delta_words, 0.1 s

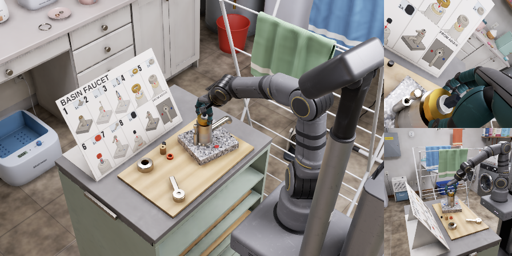R 44 1065 1260, 0 100 -2, -46 2 89, 41, tips 12 14 104, 21 67 105, 4 66 105. Base. Camera 1212, 0 66 75, 100 0 0

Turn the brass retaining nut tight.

R left 1 down 1 tipaway 1 cw 28 tipright 1 close 15t505533490i497482497m500484495 B500500500
